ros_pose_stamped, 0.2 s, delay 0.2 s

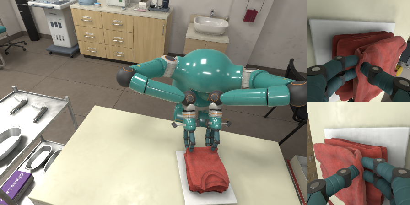R 510 -32 845, 57 23 -79, -76 -21 -62, 1, tips 0 -7 143, 12 11 146, -12 11 146. L 476 66 847, 60 10 -79, 75 25 61, 2, tips 0 10 143, 12 -8 145, -12 -9 145. Base. Camera 1050 -122 1545, -75 -14 -64, -22 97 5
right_pose: {position: {x: 0.5096, y: -0.0320, z: 0.8453}, orientation: {x: -0.759, y: 0.563, z: -0.169, w: 0.280}}
right_gripper: {position: 0.0006}
right_thumb: {thumb_x: 0.0000, thumb_y: -0.0069, thumb_z: 0.1425}
right_index: {index_x: 0.0115, index_y: 0.0106, index_z: 0.1456}
right_middle: {middle_x: -0.0115, middle_y: 0.0111, middle_z: 0.1457}
left_pose: {position: {x: 0.4763, y: 0.0661, z: 0.8466}, orientation: {x: 0.568, y: 0.757, z: 0.234, w: 0.224}}
left_gripper: {position: 0.0016}
left_thumb: {thumb_x: 0.0000, thumb_y: 0.0099, thumb_z: 0.1435}
left_index: {index_x: 0.0115, index_y: -0.0085, index_z: 0.1446}
left_middle: {middle_x: -0.0115, middle_y: -0.0093, middle_z: 0.1451}
base: {forward: 0.0000, left: 0.0000, turn_left: 0.000}

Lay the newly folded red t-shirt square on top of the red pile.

right_pose: {position: {x: 0.5095, y: -0.0323, z: 0.8437}, orientation: {x: -0.759, y: 0.563, z: -0.169, w: 0.280}}
right_gripper: {position: 0.0000}
right_thumb: {thumb_x: 0.0000, thumb_y: 0.0141, thumb_z: 0.1299}
right_index: {index_x: 0.0115, index_y: -0.0089, index_z: 0.1356}
right_middle: {middle_x: -0.0115, middle_y: -0.0086, middle_z: 0.1358}
left_pose: {position: {x: 0.4759, y: 0.0660, z: 0.8449}, orientation: {x: 0.568, y: 0.756, z: 0.237, w: 0.224}}
left_gripper: {position: 0.0000}
left_thumb: {thumb_x: 0.0000, thumb_y: -0.0130, thumb_z: 0.1302}
left_index: {index_x: 0.0115, index_y: 0.0089, index_z: 0.1360}
left_middle: {middle_x: -0.0115, middle_y: 0.0100, middle_z: 0.1354}
base: {forward: 0.0000, left: -0.0001, turn_left: 0.000}
